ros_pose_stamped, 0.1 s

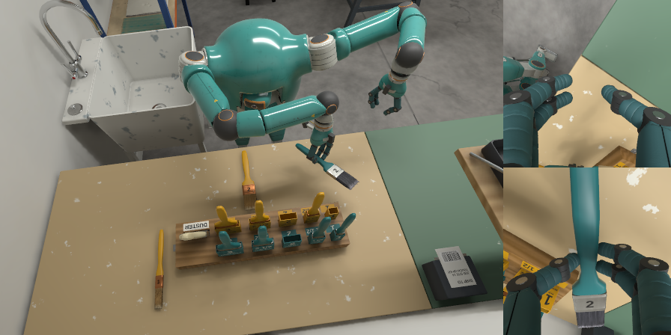R 422 166 120, 24 -2 -97, -59 79 -16, 17, tips 0 -16 143, 12 19 145, -12 17 145. L 278 425 177, -1 0 -100, 85 52 -1, 33, tips 0 26 145, 12 -25 147, -12 -25 147. Base. Camera 906 -91 1010, -48 2 -88, 12 99 -5
right_pose: {position: {x: 0.4216, y: 0.1657, z: 0.1196}, orientation: {x: -0.318, y: 0.940, z: -0.048, w: 0.114}}
right_gripper: {position: 0.0168}
right_thumb: {thumb_x: 0.0000, thumb_y: -0.0163, thumb_z: 0.1432}
right_index: {index_x: 0.0115, index_y: 0.0186, index_z: 0.1455}
right_middle: {middle_x: -0.0115, middle_y: 0.0167, middle_z: 0.1452}
left_pose: {position: {x: 0.2778, y: 0.4252, z: 0.1774}, orientation: {x: -0.490, y: -0.872, z: 0.002, w: 0.005}}
left_gripper: {position: 0.0333}
left_thumb: {thumb_x: 0.0000, thumb_y: 0.0255, thumb_z: 0.1452}
left_index: {index_x: 0.0115, index_y: -0.0249, index_z: 0.1469}
left_middle: {middle_x: -0.0115, middle_y: -0.0248, middle_z: 0.1465}
base: {forward: 0.0000, left: 0.0000, turn_left: 0.000}

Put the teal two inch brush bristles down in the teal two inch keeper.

right_pose: {position: {x: 0.4423, y: 0.1439, z: 0.1502}, orientation: {x: -0.471, y: 0.861, z: -0.109, w: 0.158}}
right_gripper: {position: 0.0020}
right_thumb: {thumb_x: 0.0000, thumb_y: 0.0013, thumb_z: 0.1351}
right_index: {index_x: 0.0115, index_y: 0.0027, index_z: 0.1400}
right_middle: {middle_x: -0.0115, middle_y: 0.0024, middle_z: 0.1397}
left_pose: {position: {x: 0.2778, y: 0.4251, z: 0.1776}, orientation: {x: -0.490, y: -0.872, z: 0.002, w: 0.005}}
left_gripper: {position: 0.0330}
left_thumb: {thumb_x: 0.0000, thumb_y: 0.0258, thumb_z: 0.1452}
left_index: {index_x: 0.0115, index_y: -0.0248, index_z: 0.1470}
left_middle: {middle_x: -0.0115, middle_y: -0.0249, middle_z: 0.1464}
base: {forward: 0.0002, left: 0.0000, turn_left: 0.000}
